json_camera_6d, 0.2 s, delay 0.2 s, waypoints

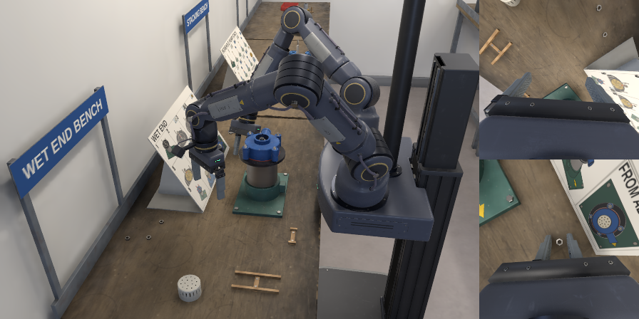R 2 -25 1711, -20 97 18, -84 -26 47, 30. L -87 72 1247, 3 86 52, -60 -40 70, 110. Base. Camera 888, -3 -85 -52
{"right": {"position": [0.002, -0.025, 1.711], "rotation": [-0.502, 0.055, -0.863, -0.843, -0.256, 0.474], "gripper": 0.030}, "left": {"position": [-0.087, 0.072, 1.247], "rotation": [-0.802, 0.329, -0.498, -0.596, -0.401, 0.696], "gripper": 0.110}, "base": [0.000, 0.000, 0.000]}

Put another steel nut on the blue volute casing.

{"right": {"position": [0.004, -0.040, 1.701], "rotation": [-0.241, 0.303, -0.922, -0.970, -0.108, 0.218], "gripper": 0.042}, "left": {"position": [-0.097, 0.103, 1.195], "rotation": [-0.720, 0.378, -0.582, -0.693, -0.355, 0.628], "gripper": 0.110}, "base": [0.000, 0.000, 0.000]}
